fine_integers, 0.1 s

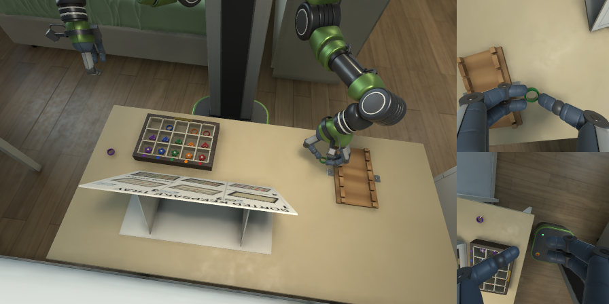R 316 -379 175, 1 0 -100, -95 -30 -1, 37, tips 0 -28 130, 12 26 130, -12 26 131. L 481 315 69, 20 7 -98, -33 -93 -14, 14, tips 0 16 130, 12 -16 131, -12 -15 131. Base. Camera 852 52 730, -48 -3 -88, -11 99 3
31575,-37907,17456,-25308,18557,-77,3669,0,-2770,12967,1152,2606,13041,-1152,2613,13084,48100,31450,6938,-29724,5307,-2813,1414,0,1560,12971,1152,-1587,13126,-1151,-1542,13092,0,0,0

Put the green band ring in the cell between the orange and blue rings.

31882,-37933,17366,-25329,18572,-48,3682,0,-2750,12960,1151,2624,13076,-1151,2621,13076,48386,31452,6787,-29730,5311,-2769,0,0,1161,12807,1151,-1092,12913,-1152,-1233,12943,-2004,-31,4
